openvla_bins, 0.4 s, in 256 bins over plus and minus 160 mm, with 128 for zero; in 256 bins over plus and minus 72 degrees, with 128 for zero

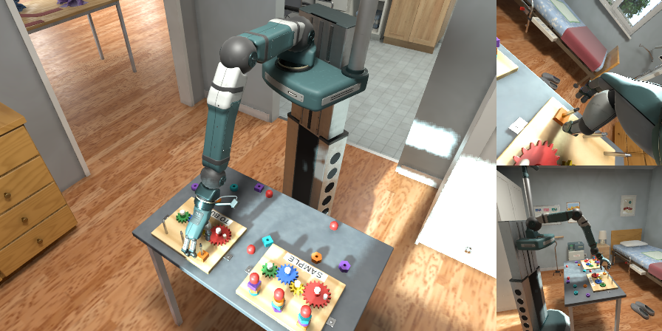R -153 255 1110, 2 74 67, -56 56 -61, 57, tips 15 11 125, 22 83 126, 4 83 125. Base. Camera 1020, -2 -74 -67

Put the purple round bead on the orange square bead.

122 90 132 128 131 131 152 128 128 128 128 128 128 128 128 128 128 128 128
